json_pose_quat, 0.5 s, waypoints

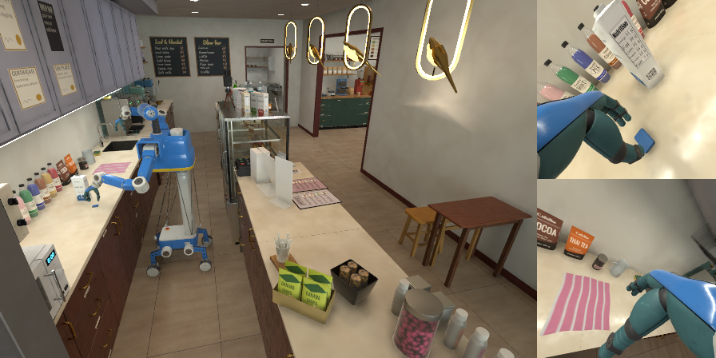R 476 -406 401, 0 0 -100, 86 -51 0, 96, tips 15 -12 123, 21 106 124, 4 106 125. L 511 368 61, 0 1 -100, -99 14 0, 48, tips 15 -15 124, 21 -78 125, 4 -78 125. Base. Camera -513 2469 1099, -14 -90 -41, -99 16 0
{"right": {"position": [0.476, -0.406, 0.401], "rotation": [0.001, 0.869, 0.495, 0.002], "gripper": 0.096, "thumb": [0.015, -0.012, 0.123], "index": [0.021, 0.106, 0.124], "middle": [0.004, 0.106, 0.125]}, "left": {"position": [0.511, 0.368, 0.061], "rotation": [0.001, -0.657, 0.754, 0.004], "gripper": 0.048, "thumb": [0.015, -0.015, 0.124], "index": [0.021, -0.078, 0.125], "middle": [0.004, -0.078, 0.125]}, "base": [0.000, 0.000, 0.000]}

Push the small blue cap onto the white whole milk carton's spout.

{"right": {"position": [0.476, -0.405, 0.401]}, "left": {"position": [0.511, 0.369, 0.052], "rotation": [-0.001, -0.434, 0.901, -0.002], "gripper": 0.045, "thumb": [0.015, -0.017, 0.124], "index": [0.021, -0.077, 0.125], "middle": [0.004, -0.077, 0.126]}}
